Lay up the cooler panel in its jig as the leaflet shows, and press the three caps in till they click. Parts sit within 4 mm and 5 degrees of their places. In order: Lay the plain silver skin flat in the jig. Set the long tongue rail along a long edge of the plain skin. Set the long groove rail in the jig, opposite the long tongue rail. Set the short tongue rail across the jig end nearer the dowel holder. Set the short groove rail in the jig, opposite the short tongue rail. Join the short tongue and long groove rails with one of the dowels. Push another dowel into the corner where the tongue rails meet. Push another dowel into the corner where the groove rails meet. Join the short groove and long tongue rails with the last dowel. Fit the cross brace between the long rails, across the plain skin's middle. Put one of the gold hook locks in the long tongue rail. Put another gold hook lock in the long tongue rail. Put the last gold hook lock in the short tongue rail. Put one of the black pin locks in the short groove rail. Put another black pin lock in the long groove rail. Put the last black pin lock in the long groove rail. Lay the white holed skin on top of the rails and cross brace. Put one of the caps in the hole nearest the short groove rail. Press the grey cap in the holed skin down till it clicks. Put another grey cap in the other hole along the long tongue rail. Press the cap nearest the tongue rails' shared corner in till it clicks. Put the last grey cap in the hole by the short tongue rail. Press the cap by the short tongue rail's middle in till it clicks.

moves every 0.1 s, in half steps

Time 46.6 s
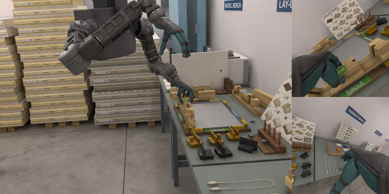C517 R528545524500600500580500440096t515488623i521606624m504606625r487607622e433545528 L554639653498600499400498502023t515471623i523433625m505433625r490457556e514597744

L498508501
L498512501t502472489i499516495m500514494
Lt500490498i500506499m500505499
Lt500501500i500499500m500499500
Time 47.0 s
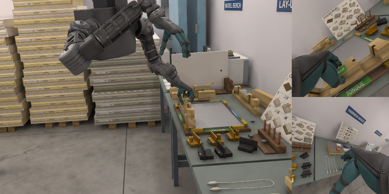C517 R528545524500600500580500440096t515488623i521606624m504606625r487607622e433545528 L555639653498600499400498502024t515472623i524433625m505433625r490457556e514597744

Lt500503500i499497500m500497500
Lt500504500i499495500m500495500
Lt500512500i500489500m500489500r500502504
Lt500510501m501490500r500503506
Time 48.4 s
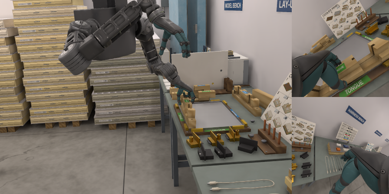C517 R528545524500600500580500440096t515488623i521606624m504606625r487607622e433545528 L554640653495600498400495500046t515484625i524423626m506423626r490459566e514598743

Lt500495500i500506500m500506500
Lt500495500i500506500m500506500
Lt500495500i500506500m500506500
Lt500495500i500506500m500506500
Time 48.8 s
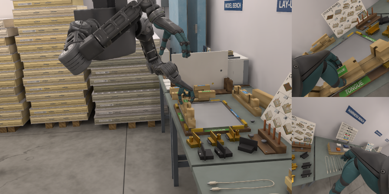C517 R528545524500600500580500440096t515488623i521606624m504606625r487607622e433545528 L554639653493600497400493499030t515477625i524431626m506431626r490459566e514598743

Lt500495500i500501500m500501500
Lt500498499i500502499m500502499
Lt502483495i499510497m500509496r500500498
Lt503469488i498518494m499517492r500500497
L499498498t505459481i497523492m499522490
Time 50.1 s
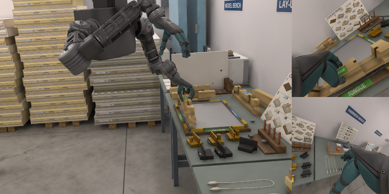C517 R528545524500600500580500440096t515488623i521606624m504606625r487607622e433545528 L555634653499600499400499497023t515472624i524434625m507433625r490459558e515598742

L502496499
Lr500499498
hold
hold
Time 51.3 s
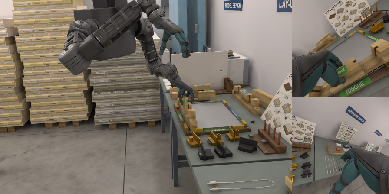C517 R528545524500600500580500440096t515488623i521606624m504606625r487607622e433545528 L554639653495600501400495493023t515472624i524434625m507433625r490458556e513599740

L498498501
L501500502
L503502501
L502506499t504469488i497517494m498517493r500499500
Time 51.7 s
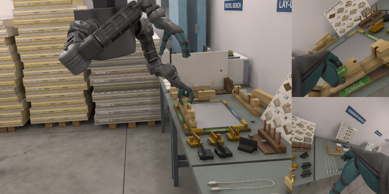C517 R528545524500600500580500440096t515488623i521606624m504606625r487607622e433545528 L554640653495600501400495493023t515472624i524434625m507433625r490458556e513599741

Lt501489497i499506498m499506498r500499500
Lt500501500i500499500m500499500r500501500
Lt500503500i501497500m501497500r500501500
Lt500504500i500495500m501495500
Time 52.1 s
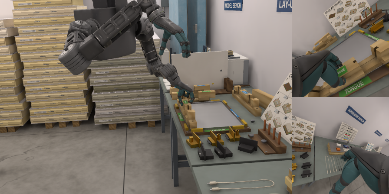C517 R528545524500600500580500440096t515488623i521606624m504606625r487607622e433545528 L554640653495600501400496493028t515475624i524432626m507431626r490458556e513599740

Lt501512500i500488500m500488500r500501504
Lt501510500i499492500m500492500r500501506
Lt500506500r500500507
Lm500501500r500501506
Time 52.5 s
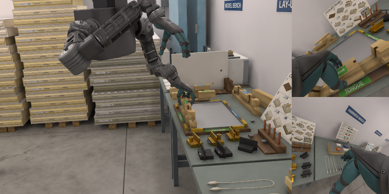C517 R528545524500600500580500440096t515488623i521606624m504606625r487607622e433545528 L554640653495600501400496493048t515485624i524422626m507422626r490459561e513599740

Lt500499500r500501504
Lr500501503
hold
hold
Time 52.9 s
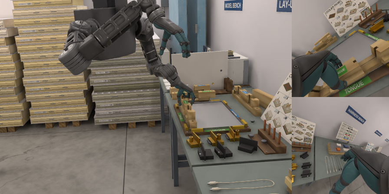C517 R528545524500600500580500440096t515488623i521606624m504606625r487607622e433545528 L554640653495600501400496493046t515484624i524422626m507423626r490460566e513599740

L500480500
L503460503t500502501i500498500m499498500
L525444511502500499500
L549442522506502499500t500501500e538488503
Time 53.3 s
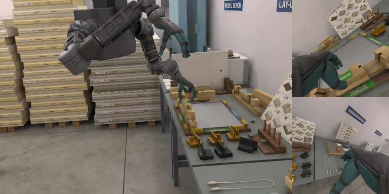C517 R528545524500600500580500440096t515488623i521606624m504606625r487607622e433545528 L558631655496600502400496493049t515486625i524421626m506421626r490460566e515599740

L575462532509502500500e545482508
L592486540511500500500e543480514
L598498544511500500500e541478515
L600498543511502500500
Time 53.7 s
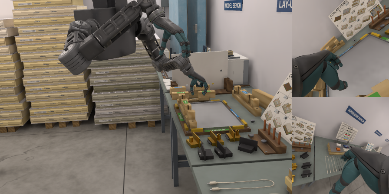C517 R528545524500600500580500440096t515488623i521606624m504606625r487607622e433545528 L577628664496599510400496494049t515485624i524421626m506421626r490460566e524595743

L601500545513502499500
L599500546513502499500
L598500544510500498500
L600498543510500498500
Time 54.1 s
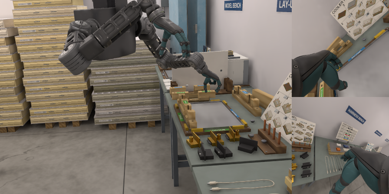C517 R528545524500600500580500440096t515488623i521606624m504606625r487607622e433545528 L599628673496598518400497494049t515485624i524421626m506421626r490460566e532590744

L600500543513502499500e541474499
L598500544513502499500e542474497
L599500546512502497500e538478492
L598500544510500498500e536480487
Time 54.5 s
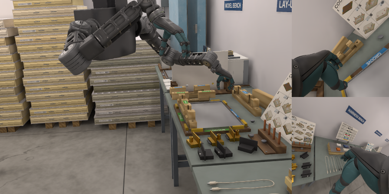C517 R528545524500600500580500440096t515488623i521606624m504606625r487607622e433545528 L621628684497596527400498496049t515485624i524421626m506421626r490460566e541585743

L598500544511500500500
L598500544511502500500
L598500544512502497500
L598502544512502497500
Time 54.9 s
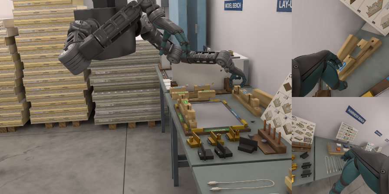C517 R528545524500600500580500440096t515488623i521606624m504606625r487607622e433545528 L643628694498593536400499496049t515485624i524421626m506421626r490460566e550581737

L591510538510502498500
L578518533508502499500
L546528521505502498500
L517530508
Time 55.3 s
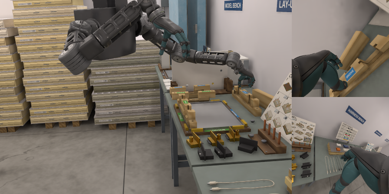C517 R528545524500600500580500440096t515488623i521606624m504606625r487607622e433545528 L657632700498592540400499497049t515485624i524421626m506421626r490460566e556578729

L502526499
L499516498
L502506499
L500504500
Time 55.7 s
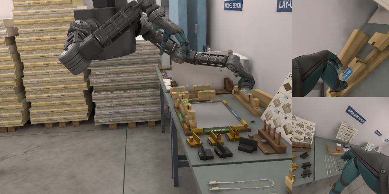C517 R528545524500600500580500440096t515488623i521606624m504606625r487607622e433545528 L657636700499592540400500497049t515485624i524421626m506421626r490460566e556579728

hold
hold
hold
L500512500501498502500
L500524500
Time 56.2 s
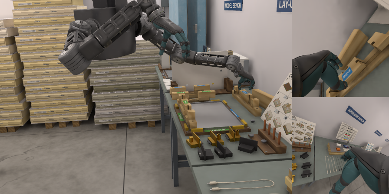C517 R528545524500600500580500440096t515488623i521606624m504606625r487607622e433545528 L657637700499591540400500497049t515485624i524421626m506421626r490460566e556579727

L500534500
L498538501
L500532500
L500520500502500499500t500495500i500505500m500506500
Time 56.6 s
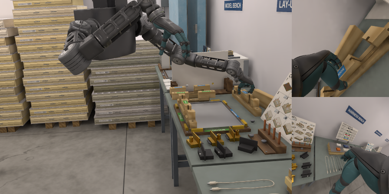C517 R528545524500600500580500440096t515488623i521606624m504606625r487607622e433545528 L657643700498591541400499496049t515485624i524421626m506421626r490460566e556581724

L500512500
L500508500t500495500i500505500
L500504500t500496500m500502499
Lt501488498i500506499m500506498r500500497
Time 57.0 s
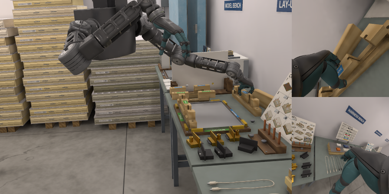C517 R528545524500600500580500440096t515488623i521606624m504606625r487607622e433545528 L657646700498591541400500496038t515480624i524426626m506427626r490460566e556581723

Lt500496499i500503499m500503499r500500499
Lt501484496i499509498m500509498r500500498
Lt502474491i498515496m500515495r500499498
Lt504465484i498520494m500520492r500500497
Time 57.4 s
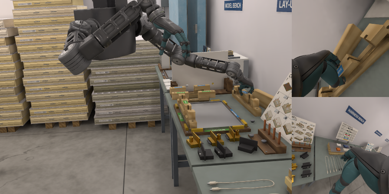C517 R528545524500600500580500440096t515488623i521606624m504606625r487607622e433545528 L657646700498591541400500496026t516472623i523431624m506431624r490460564e556581723

Lt504466485r500500497
Lt504465484i498520494m499521492r500500497
Lr500500497
Lr500499497
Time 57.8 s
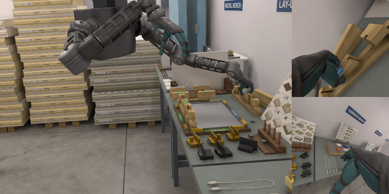C517 R528545524500600500580500440096t515488623i521606624m504606625r487607622e433545528 L657646700498591541400500496023t516471623i523432625m507432625r490459560e556581723

Lt504464483r500499497
hold
hold
L498502501r499499499
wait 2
L497492499
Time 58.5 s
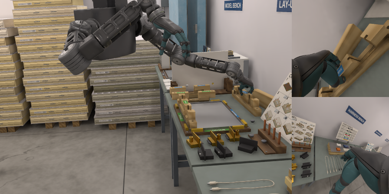C517 R528545524500600500580500440096t515488623i521606624m504606625r487607622e433545528 L657646700498591541400500496023t516471623i523432625m507432625r489457556e556581723

L497480499
L500462500
L504446500
L504434498500502500500
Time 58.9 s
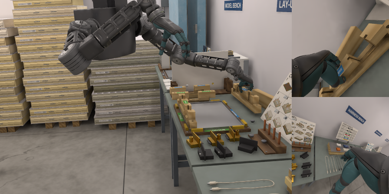C517 R528545524500600500580500440096t515488623i521606624m504606625r487607622e433545528 L656639700498591541400500497023t516471623i523432625m507432625r489457556e556580726

L498428496500504500500e505482531
L490426491500512500500
L484428488500520500500
L474436481498532501500
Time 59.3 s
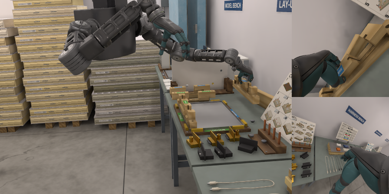C517 R528545524500600500580500440096t515488623i521606624m504606625r487607622e433545528 L654624698502591541400500505023t517471623i523432625m507433625r489457556e556577734

L465444474498540501500
L458458470500546500500
L458470468500548500500
L458482468500548500500
